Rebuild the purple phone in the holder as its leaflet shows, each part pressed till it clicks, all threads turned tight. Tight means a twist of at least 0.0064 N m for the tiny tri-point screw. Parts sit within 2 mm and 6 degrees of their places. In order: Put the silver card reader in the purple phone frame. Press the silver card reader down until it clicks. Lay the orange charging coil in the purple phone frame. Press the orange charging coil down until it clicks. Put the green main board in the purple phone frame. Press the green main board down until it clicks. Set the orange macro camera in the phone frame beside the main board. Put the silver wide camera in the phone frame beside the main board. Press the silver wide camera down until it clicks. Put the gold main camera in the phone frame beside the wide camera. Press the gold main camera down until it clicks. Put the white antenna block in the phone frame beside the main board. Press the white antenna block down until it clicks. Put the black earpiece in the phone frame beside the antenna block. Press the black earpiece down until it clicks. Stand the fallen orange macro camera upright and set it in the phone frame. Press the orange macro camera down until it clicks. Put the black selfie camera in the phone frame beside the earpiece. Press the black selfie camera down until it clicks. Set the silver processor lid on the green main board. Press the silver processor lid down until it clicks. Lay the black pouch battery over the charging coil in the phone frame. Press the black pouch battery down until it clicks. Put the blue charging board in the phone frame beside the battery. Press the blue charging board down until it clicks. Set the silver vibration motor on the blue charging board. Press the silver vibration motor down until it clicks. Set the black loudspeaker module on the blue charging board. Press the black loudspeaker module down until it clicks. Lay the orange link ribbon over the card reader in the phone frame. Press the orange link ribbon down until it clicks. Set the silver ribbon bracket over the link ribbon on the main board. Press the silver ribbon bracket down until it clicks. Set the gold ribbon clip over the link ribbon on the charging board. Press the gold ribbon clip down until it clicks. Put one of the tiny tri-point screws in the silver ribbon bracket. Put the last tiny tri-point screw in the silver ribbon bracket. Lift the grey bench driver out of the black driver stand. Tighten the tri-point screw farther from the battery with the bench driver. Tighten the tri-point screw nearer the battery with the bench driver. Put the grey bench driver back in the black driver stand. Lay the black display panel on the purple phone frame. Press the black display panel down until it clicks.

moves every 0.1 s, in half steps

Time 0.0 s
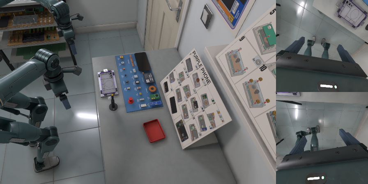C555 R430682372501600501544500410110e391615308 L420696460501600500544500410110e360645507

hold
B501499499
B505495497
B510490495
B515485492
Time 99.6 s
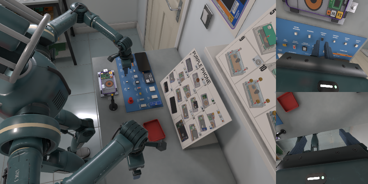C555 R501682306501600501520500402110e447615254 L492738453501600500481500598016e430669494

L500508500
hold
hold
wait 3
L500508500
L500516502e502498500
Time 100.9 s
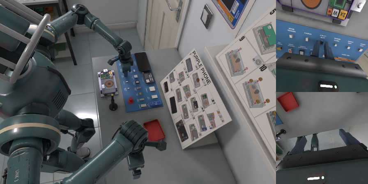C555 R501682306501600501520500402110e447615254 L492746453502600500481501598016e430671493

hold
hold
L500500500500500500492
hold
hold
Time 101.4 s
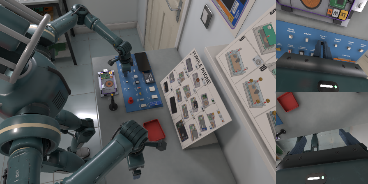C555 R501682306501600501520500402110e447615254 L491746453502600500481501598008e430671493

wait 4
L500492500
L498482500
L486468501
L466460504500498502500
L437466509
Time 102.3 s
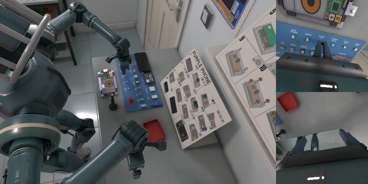C555 R501682306501600501520500402110e447615254 L488740453502600500481500598008e427668495

L413480511
L407500510500500502500
L414516509
L440524506
L468526503
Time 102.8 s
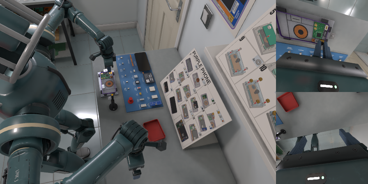C555 R500682306501600501520500402110e447615254 L466740456501600500481500598008e408666501

L486520501
L496512500500498502500
hold
L502502500500500500500
hold
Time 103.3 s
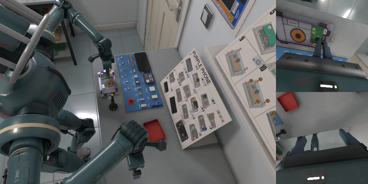C555 R501682306501600501520500402110e447615254 L464743456500600500480500598008e408667501

L500500500
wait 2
L500506502
L500510504500502498500
L500510502
L500506502
hold
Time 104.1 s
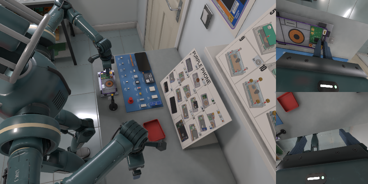C555 R501682306501600501520500402110e447615254 L464745457501600500481500598008e407667501

L500502500500500500505
hold
hold
hold
L500496500
L500492500
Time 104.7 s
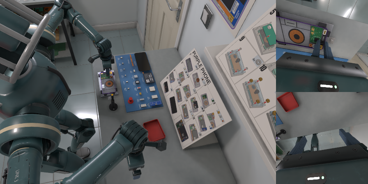C555 R501682306501600501520500402110e447615254 L464745457501600500481500598013e407667501

L497494494
L495498488
hold
hold
hold
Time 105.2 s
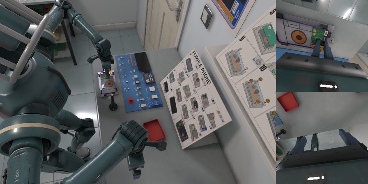C555 R501682306501600501520500402110e447615254 L464744455501600500481500598013e407667501

L500500498500500500487
hold
hold
hold
L500502500
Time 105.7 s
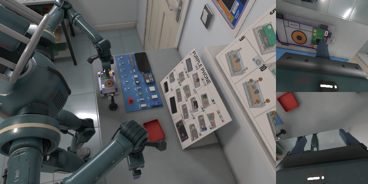C555 R501682306501600501520500402110e447615254 L464744455501600500481500598000e408667501

L500506500
L500510500
L500514500
L500518500
L498526502
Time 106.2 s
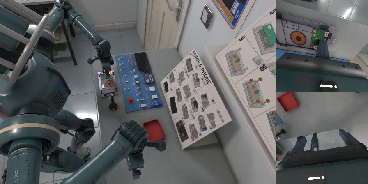C555 R500682306501600501520501402110e447615254 L464746455502600501481500598000e408668501

L498530502
hold
hold
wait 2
L498520502
L500508502e500494502
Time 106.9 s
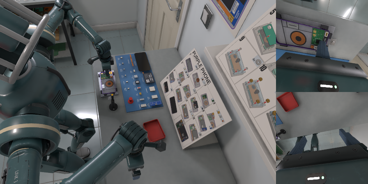C555 R500682306501600501520501402110e447615254 L464746455501600501481499598000e408668501

L506488501
L518466500498500500510
L544456495500500498509
L568462493500500498514
L588478491
